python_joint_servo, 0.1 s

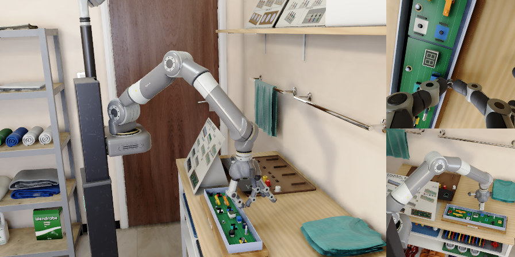R joints 52 50 -9 81 -5 57 -83, 402 -547 102, 1 0 -100, 100 5 1, 7, tips 0 -17 176, 30 102 172, 0 14 178, -30 108 170. Torso joints 823. Base. Camera -190 -1717 738, 31 92 -26, 94 -33 -4
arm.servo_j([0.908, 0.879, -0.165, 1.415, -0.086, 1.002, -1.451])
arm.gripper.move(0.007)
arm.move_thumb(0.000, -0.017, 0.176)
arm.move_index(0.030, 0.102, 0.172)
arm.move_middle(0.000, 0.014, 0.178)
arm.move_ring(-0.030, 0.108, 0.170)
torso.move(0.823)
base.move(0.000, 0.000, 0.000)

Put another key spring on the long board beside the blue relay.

arm.servo_j([0.997, 0.896, -0.142, 1.391, -0.110, 1.009, -1.589])
arm.gripper.move(0.000)
arm.move_thumb(0.000, -0.012, 0.174)
arm.move_middle(0.000, 0.007, 0.176)
arm.move_ring(-0.030, 0.112, 0.167)
base.move(0.000, 0.000, -0.001)
